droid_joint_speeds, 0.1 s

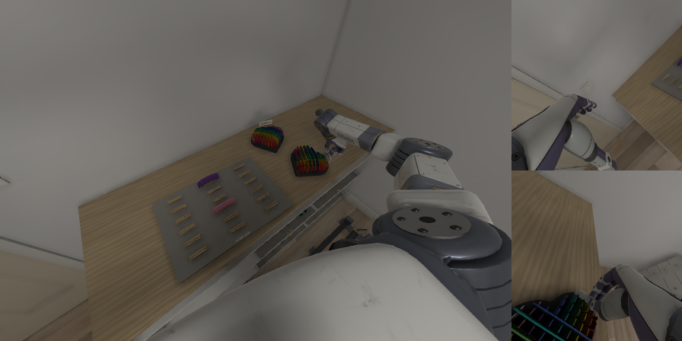R joints 47 63 -58 67 45 -88 114, 500 -628 94, 4 7 -100, -32 -95 -8, 0, tips 16 40 124, 21 52 122, 5 52 123, -10 41 67, -21 38 63. L joints -51 79 97 111 93 -99 10, 357 513 489, 0 0 -100, -100 0 0, 96, tips 15 12 123, 21 -106 124, 4 -106 125, -13 -107 122, -28 -104 102. Torso joints 831. Base. Head -26 50. Camera 118 -34 687, 57 -28 -77, -44 -90 0

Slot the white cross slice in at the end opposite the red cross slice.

[-0.04, -0.02, 0.00, -0.03, -0.01, 0.05, 0.02, 1.00, 0.000, 0.000, 0.000, 0.000, 0.000, 0.000, 0.000, 0.000, 0.000, 0.000, 0.000, 0.000, 0.000, 0.000, 0.000, 0.01, -0.01, 0.01, 0.01, 0.00, -0.01, 0.00, 0.00, 0.000, 0.000, 0.000, 0.000, 0.000, 0.000, 0.000, 0.000, 0.000, 0.000, 0.000, 0.000, 0.000, 0.000, 0.000, 0.000, 0.000, 0.000, 0.00, 0.00, 0.00]
